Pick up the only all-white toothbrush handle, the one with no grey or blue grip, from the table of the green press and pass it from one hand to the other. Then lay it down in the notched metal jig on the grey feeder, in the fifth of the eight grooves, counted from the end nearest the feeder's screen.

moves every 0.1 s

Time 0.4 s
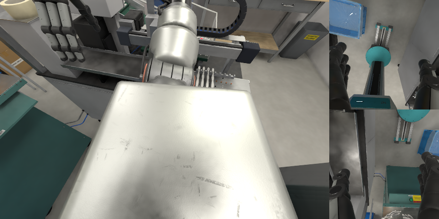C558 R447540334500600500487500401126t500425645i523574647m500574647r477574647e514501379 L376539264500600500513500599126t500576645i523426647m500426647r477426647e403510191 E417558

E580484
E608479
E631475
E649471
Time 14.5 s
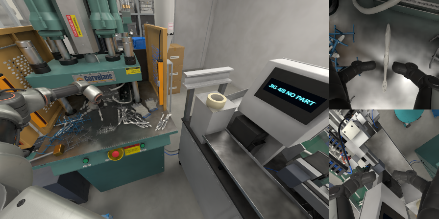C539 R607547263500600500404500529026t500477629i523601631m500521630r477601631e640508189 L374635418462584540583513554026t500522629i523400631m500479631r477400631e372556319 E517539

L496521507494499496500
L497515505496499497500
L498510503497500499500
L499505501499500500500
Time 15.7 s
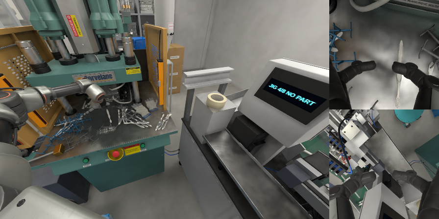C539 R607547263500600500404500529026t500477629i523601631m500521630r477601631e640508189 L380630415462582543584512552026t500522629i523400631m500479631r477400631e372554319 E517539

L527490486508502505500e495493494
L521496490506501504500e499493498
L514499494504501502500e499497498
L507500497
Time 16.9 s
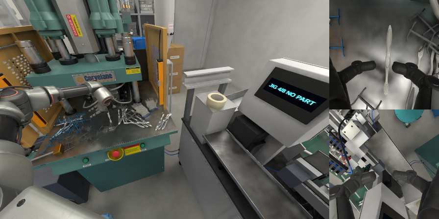C539 R607547263500600500404500529026t500477629i523601631m500521630r477601631e639508189 L392635412463583541585513551026t500522629i523400631m500479631r477400631e374554321 E517539

L500520506493499496500
L498515505495500497500
L499510504
L499505502499500499500
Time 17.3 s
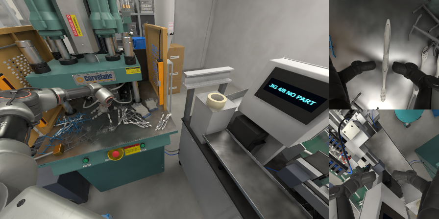C539 R607547263500600500404500529026t500477629i523601631m500521630r477601631e639508188 L392641414466587536585513551026t500522629i523400631m500479631r477400631e378557325 E517539

hold
hold
hold
L500504500
L500509500
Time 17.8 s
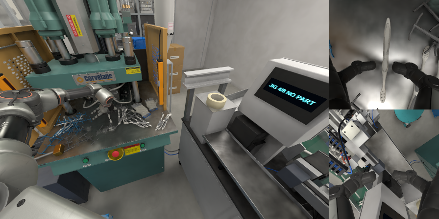C539 R607547263500600500404500529026t500477629i523601631m500521630r477601631e639508189 L391642414466587535585513551026t500522629i523400631m500479631r477400631e379557325 E517539

L500512500
L500513500
L500512500
L500509500
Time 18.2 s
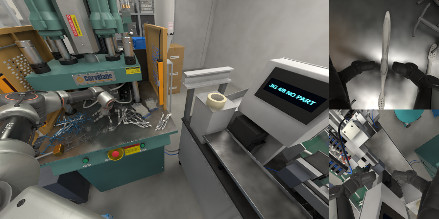C539 R607547263500600500404500529026t500477629i523601631m500521630r477601631e639508188 L391647414466587535585513551026t500522629i523400631m500479631r477400631e380560326 E517539

L500505500
L500504500
hold
Lt500501501
Lt500502501
hold
Lt500499501i500498498m500503500r500498498
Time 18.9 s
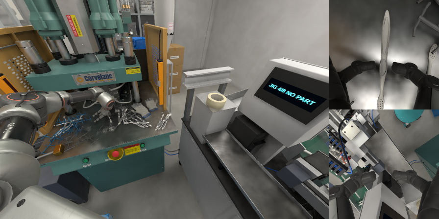C539 R607547263500600500404500529026t500477629i523601631m500521630r477601631e639508189 L391648415466587535585512551025t500522628i523400631m500479631r477400631e380560326 E517539

L499500499t500496501m500505500
L499498499m500505500
L500498500t500496501m500505500
Lt500497500m500505500
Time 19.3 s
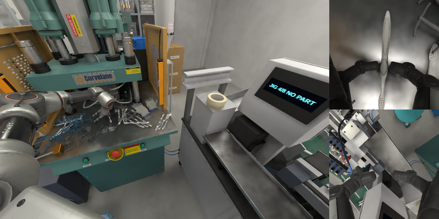C539 R607546263500600500404500529026t500477629i523601631m500521630r477601631e640508188 L392647414466587535585513551015t500518629i523400632m500485631r477400632e380560326 E517539

L500499500t500497500m500505500
Lt500497500m500505500
Lt500496500m500505500
Lt500496500m500505500
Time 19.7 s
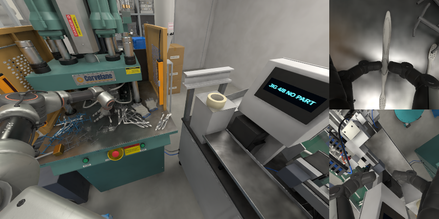C539 R607547263500600500404500529026t500477629i523601631m500521630r477601631e639508189 L391647415466587535585513551008t500515630i523400632m500489631r477400632e380560326 E517539

L500500500t500500499m500502499
Lt500498497i500499499m500506496r500499499
Lt500496496i500502502m500509493r500502502
L500500500t500494496i500505504m500510493r500505504
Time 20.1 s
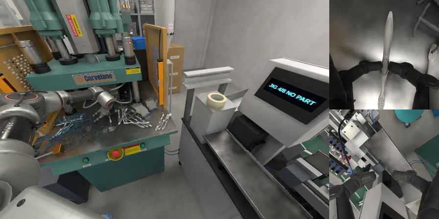C539 R607547263500600500404500529026t500477629i523601631m500521630r477601631e639508189 L391647414466587535585513551008t500515629i523402633m500490630r477402633e380560326 E517539

L500497500i500507505m500510494r500506505
L500494500t500493497i500506505r500506505
L500491500i500506504r500506504
L501489499i500507504
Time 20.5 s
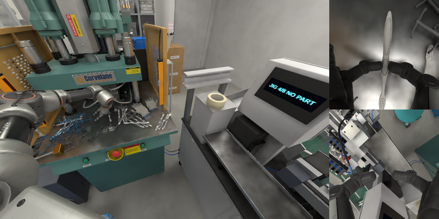C539 R607547263500600500404500529026t500477629i523601631m500521630r477601631e639508189 L391644414466587535585513551008t500515629i523410639m500490630r477411640e379559325 E517539

L502486497
L503483495t500493496i500505503
L505480492i500506503
L507479488
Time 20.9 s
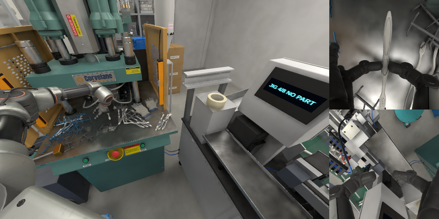C539 R607547263500600500404500529026t500477629i523601631m500521630r477601631e639508188 L393636411466587536585512551008t500515629i523417643m500490630r477415643e377556323 E517539

L509480484e492487492
L510482482i500503501e491490492
L510486484e493493493
L507492488e496495496
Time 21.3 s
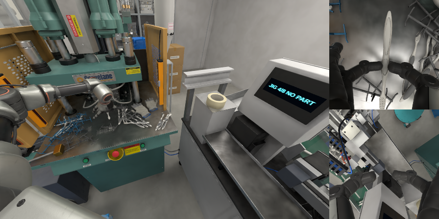C539 R607547263500600500404500529026t500477629i523601631m500521630r477601631e639508189 L397629404466587536585512551008t500515629i523421645m500490630r477415643e372552319 E517539

L504497494e498499498
hold
hold
hold
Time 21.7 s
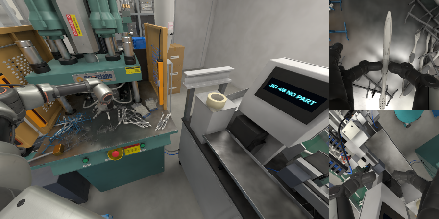C539 R607546263500600500404500529026t500477629i523601631m500521630r477601631e639507188 L398628403466587535585513551008t500515629i523421645m500490630r477415643e372551319 E517539

L504494491500503500500
L508488482501507501500
L512484475502510501500
L516482472501513500500
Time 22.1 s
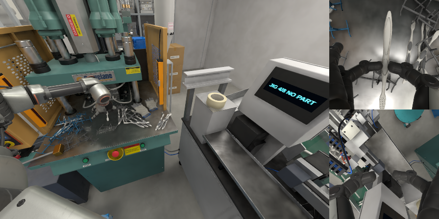C539 R607546263500600500404500529026t500477629i523601631m500521630r477601631e639507189 L402623395470586541591513540008t500515629i523421645m500490630r477415643e367550313 E517539

L519482471501516500500
L521483473502517501500
L522485475502517501500
L522487477501518501500
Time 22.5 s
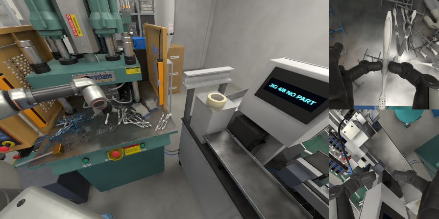C539 R607546263500600500404500529026t500477629i523601631m500521630r477601631e639507189 L412615384480584550598513516008t500515629i523421645m500490630r477415643e360550304 E517539

L522488478501518500500
L522488479501517500500
L521489480501517501500
L521490481502518501500
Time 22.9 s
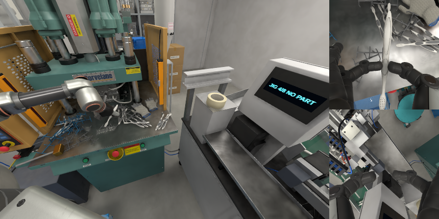C539 R607546263500600500404500529026t500477629i523601631m500521630r477601631e639507189 L422610374493583556598515490008t500515629i523421645m500490630r477415643e357551298 E517539

L521491482502518500500
L521491483501517500500
L521492483501517500500
L520492484502518500500
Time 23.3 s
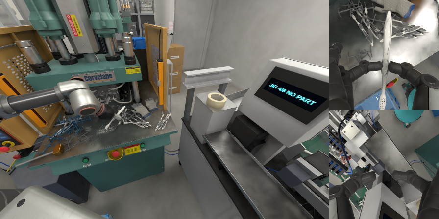C539 R607546263500600500404500529026t500477629i523601631m500521630r477601631e639507189 L430607368506582558593516468008t500515629i523421645m500490630r477415643e354552294 E517539

L520492484502518500500
L520492485502517500500
L520493485502517500500
L521494485502518501500
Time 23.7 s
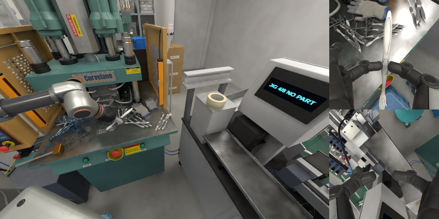C539 R607546263500600500404500529026t500477629i523601631m500521630r477601631e639507189 L441603360522579556579519442008t500515629i523421645m500490630r477415643e353553291 E517539

L521494486502518501500
L520493486501518500500
L520493487501517500500
L520494487502517500500
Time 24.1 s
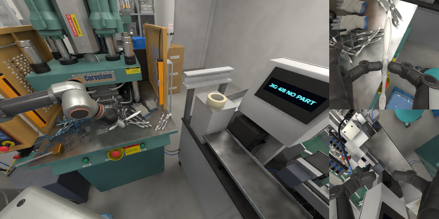C539 R607546263500600500404500529026t500477629i523601631m500521630r477601631e639507189 L450600354536578551561522424008t500515629i523421645m500490630r477415643e353553291 E517539

L521495487502518500500
L521494487502518500500
L521494488502518500500
L521495488502517501500e504494508
